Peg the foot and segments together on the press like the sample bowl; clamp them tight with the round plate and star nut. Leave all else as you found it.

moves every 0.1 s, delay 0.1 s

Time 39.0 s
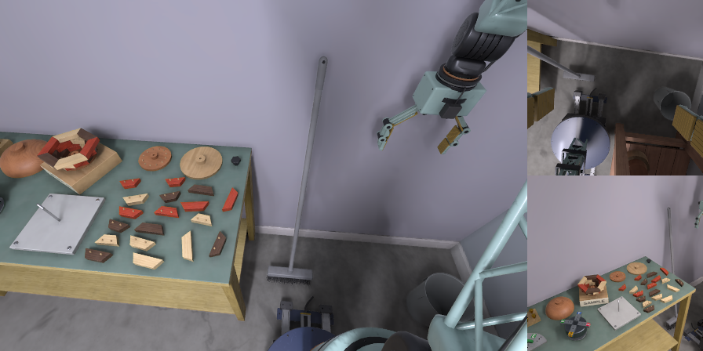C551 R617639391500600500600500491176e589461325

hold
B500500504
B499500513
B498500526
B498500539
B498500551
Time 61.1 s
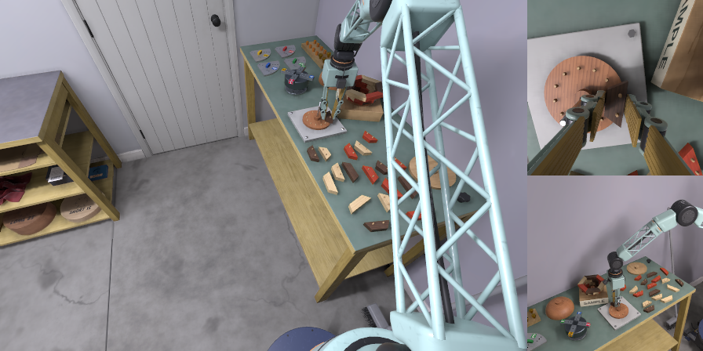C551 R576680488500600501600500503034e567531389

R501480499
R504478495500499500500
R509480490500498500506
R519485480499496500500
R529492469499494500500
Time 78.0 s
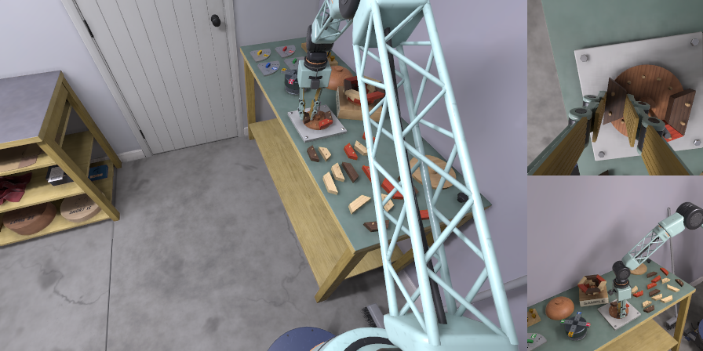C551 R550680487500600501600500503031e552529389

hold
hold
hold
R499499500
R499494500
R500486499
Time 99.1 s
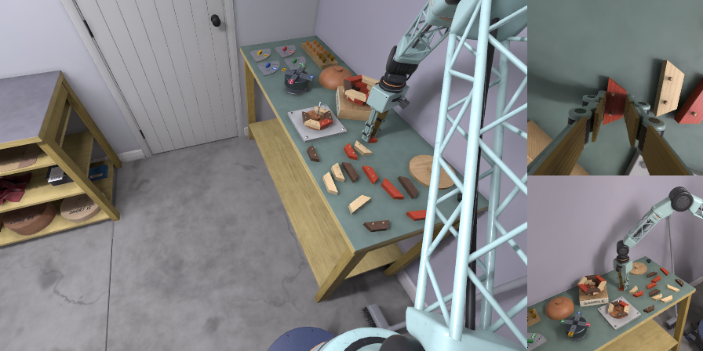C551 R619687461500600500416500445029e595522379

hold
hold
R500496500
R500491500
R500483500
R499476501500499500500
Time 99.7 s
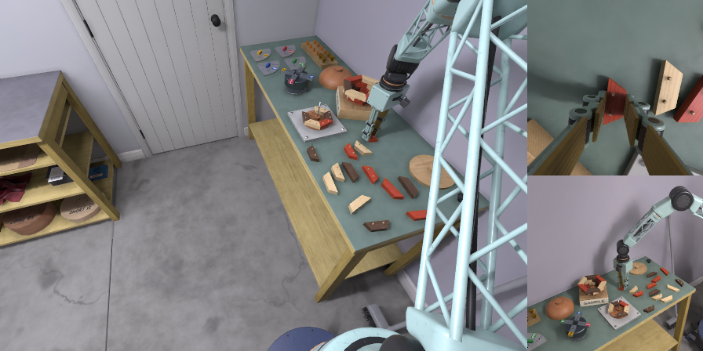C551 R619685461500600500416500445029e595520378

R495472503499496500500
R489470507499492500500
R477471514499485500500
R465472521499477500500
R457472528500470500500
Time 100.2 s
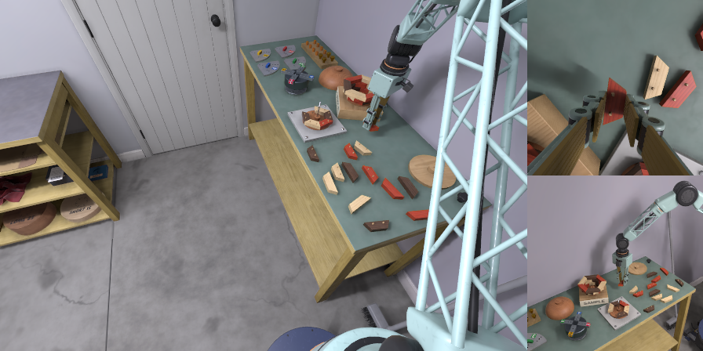C551 R614671464500600500425500434029e590512375

R452472530500467500500
R451472531500466501500
R450472531500465501500
R451474531500466501500
R450477531501466501500
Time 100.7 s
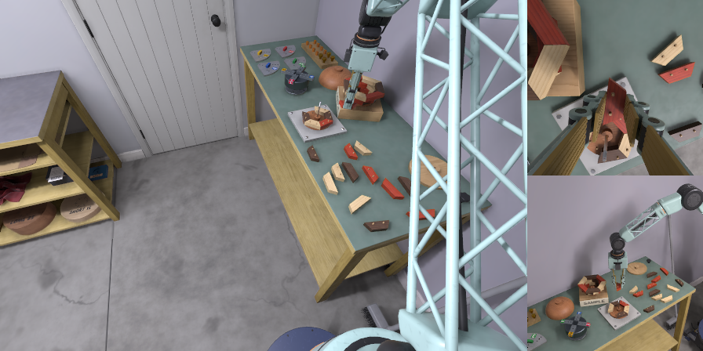C551 R585653482501600499485499401029e570514380

R451491531501466501500
R453507530501467501500
R459523527501471501500
R467531521501477501500
R479535514502485502500
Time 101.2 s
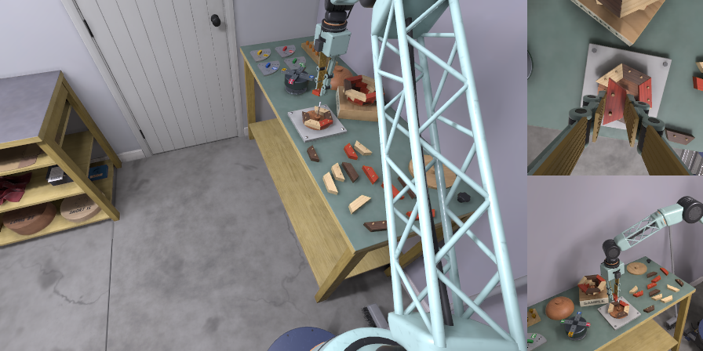C551 R560654497501600498544498410029e556530389

R490536507502493501500
R498534502502498501500
R501531500
R501521499
R500511500
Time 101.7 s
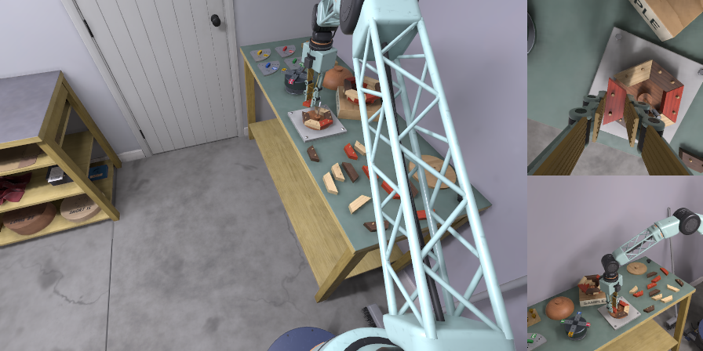C551 R556671500500600499553499415029e555539393

R500504500
hold
hold
hold
R501503498500499500500
R501506497500498500500
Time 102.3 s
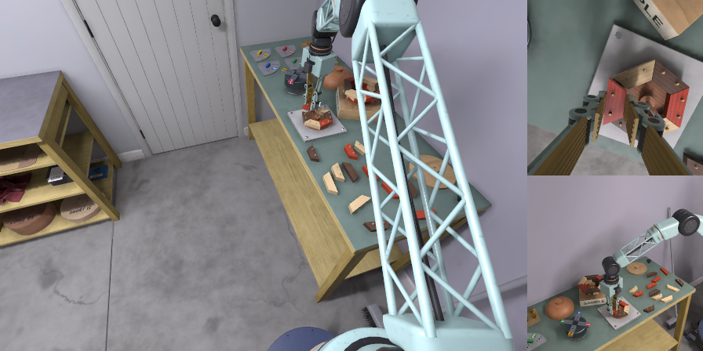C551 R556673500500600500552500415029e555540393

R501509497
R501510497
R501509498
R500507500
R500506500
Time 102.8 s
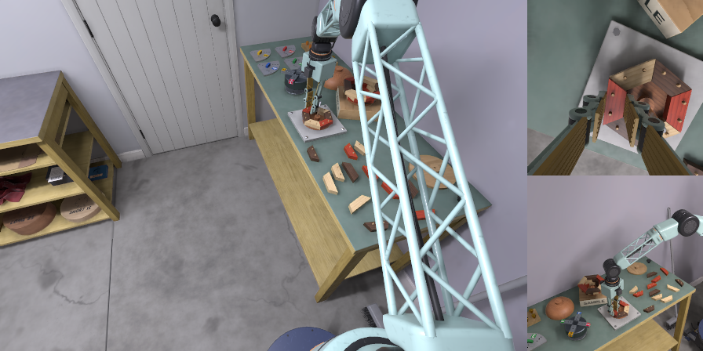C551 R556678499500600500554500416029e555541393

R500507500
R500508500
R500510500
R500509500
hold
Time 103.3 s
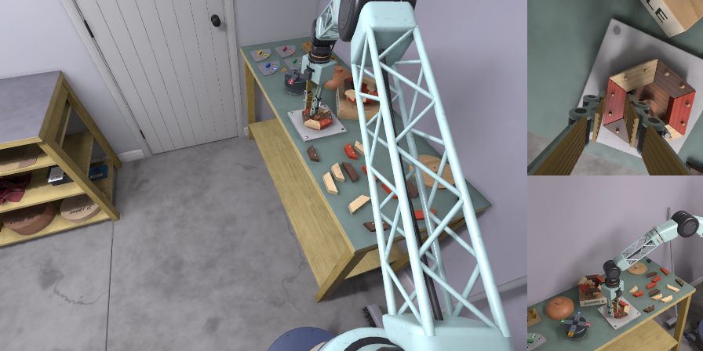C551 R556680499500600500554500416029e555542394

hold
R500504500
R500501500500500500510
R500500500500500500505
hold
hold
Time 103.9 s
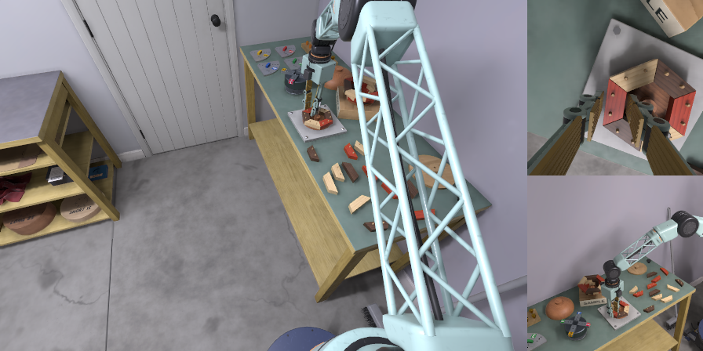C551 R556680499500600500554500416037e555542394

hold
hold
R500499500
R500493500
R500485500
R500471500
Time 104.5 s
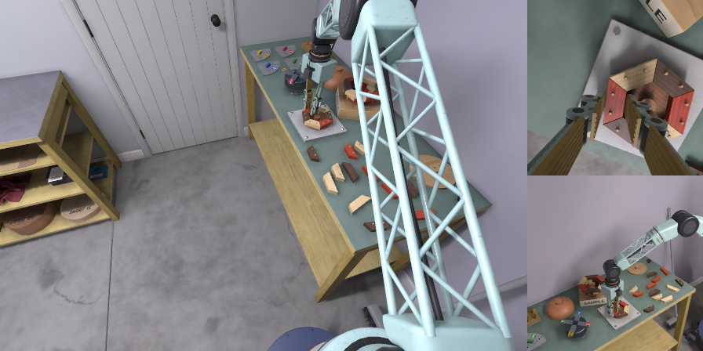C551 R556677499500600500554500416034e555540393

R500458500500500500504
R501451499
R502452497499498500500
R507461488499493500500
R513471478499488500500
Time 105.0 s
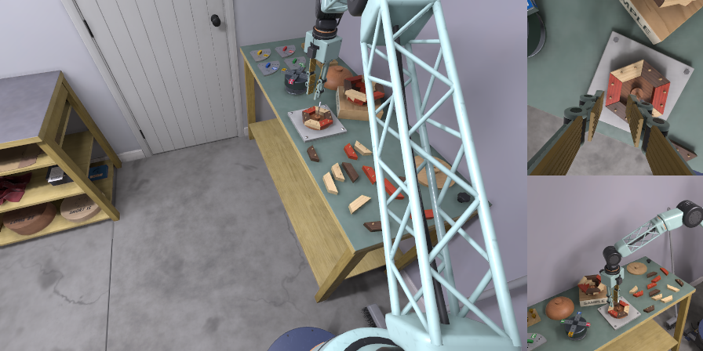C551 R557655497500600501556500417038e555528388

R521483467499481500500
R527495459499476500500
R529499454499474501500
R530499452498473500500
R530501452498473500500
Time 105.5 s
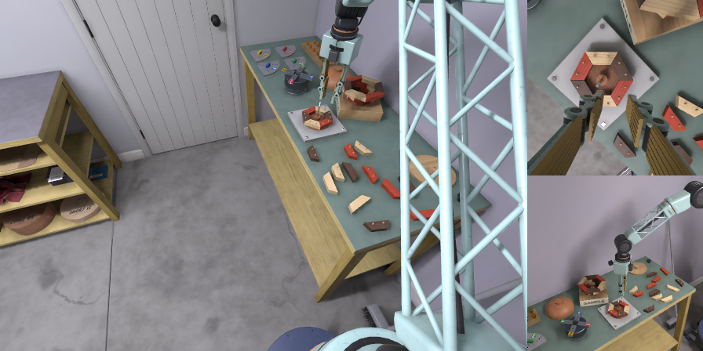C551 R570649477500600502585501447038e562506376

R530506452498473500500
R530518453498473499500
R529531453498473499500
R527539456498475499500
R526543460498477499500
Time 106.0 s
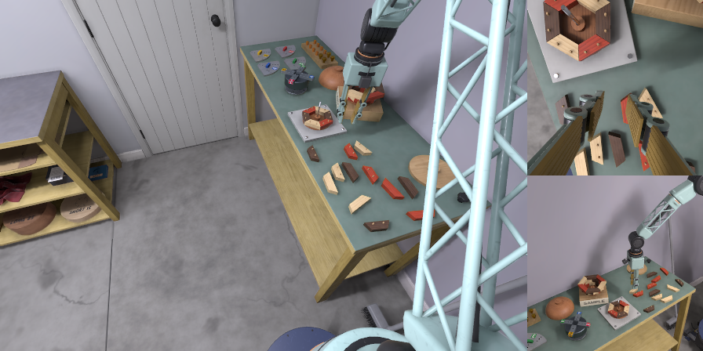C551 R586659450500600502600500497038e572493365

R518543471498483499500
R511539482498490499500
R505527491498495499500
R502514497
R500505500
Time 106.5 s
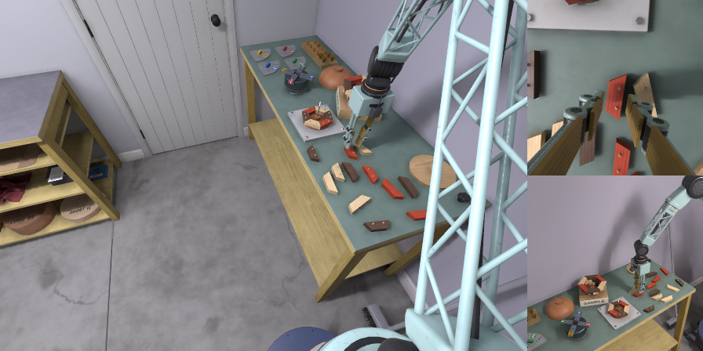C551 R594678439500600500598500520038e580499368

hold
R500500500
hold
hold
R500501500
R499504500
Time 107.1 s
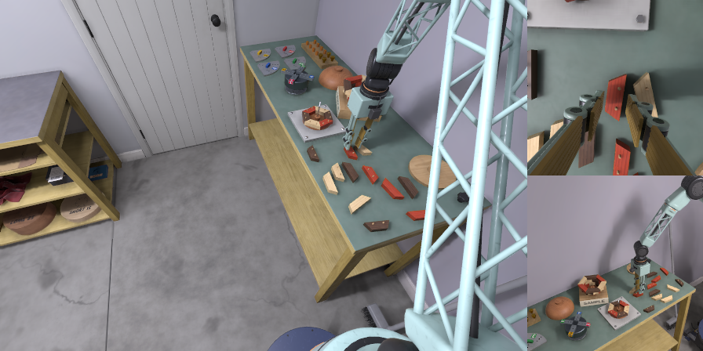C551 R594679439500600500598500520038e580500369

R499509500
R500514500501501500500
R501516500
R500515499
R500510500
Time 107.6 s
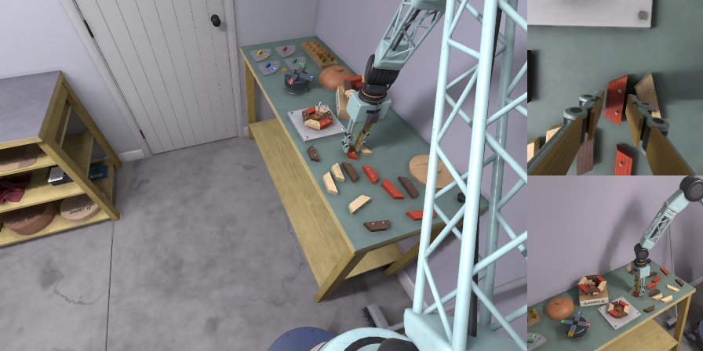C551 R594685439500600500598500519038e580505372

R500505500500500500482
hold
hold
hold
R500499500
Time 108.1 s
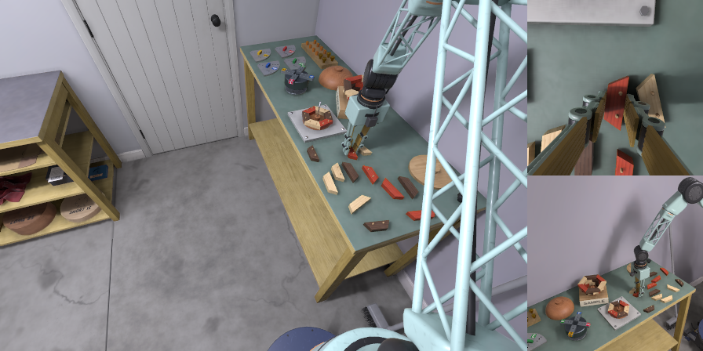C551 R594687439500600500598500519029e580506373

R500494500
R500486501
R500471502
R498459504500502500500
R494457513499507501500
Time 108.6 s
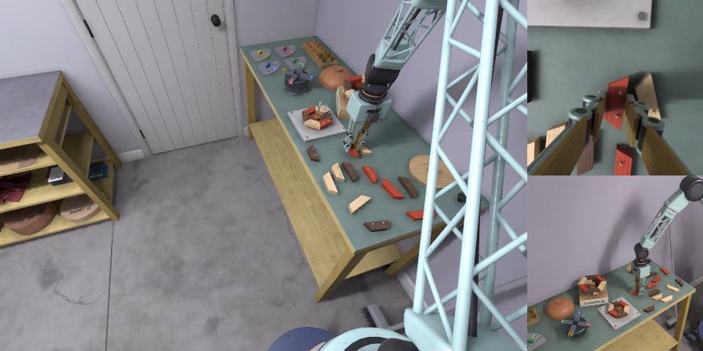C551 R594681439500600501598499519029e580501370

R490465526499512501500
R485481541498518500500
R481493550499523500500
R479501557501525500500
R479503555502525500500
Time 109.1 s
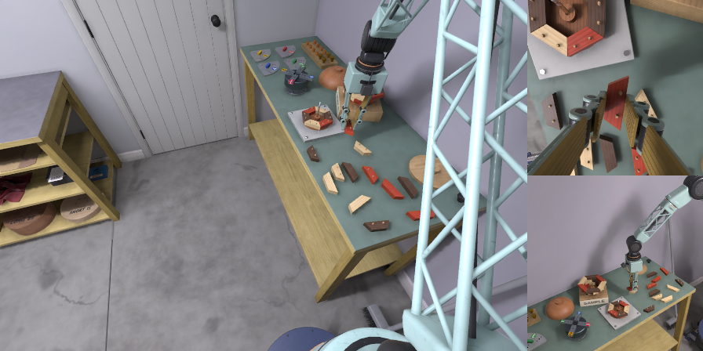C551 R587665456500600498600500491029e574501371

R482504549503522500500
R485508540503518500500
R490509525503512500500
R495509512502506500500
R499505504
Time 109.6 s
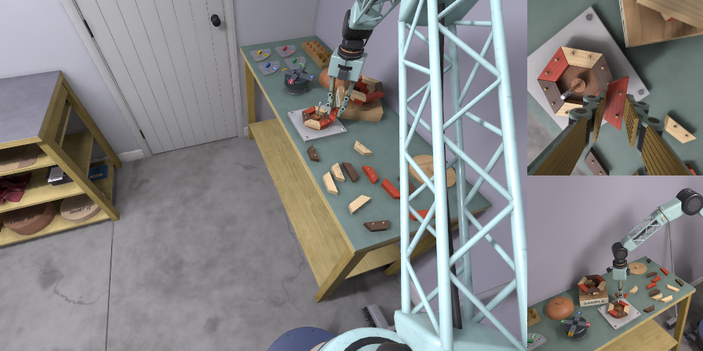C551 R579667479500600498590499456029e568517382

hold
hold
hold
R499504501501501500500
R498508501
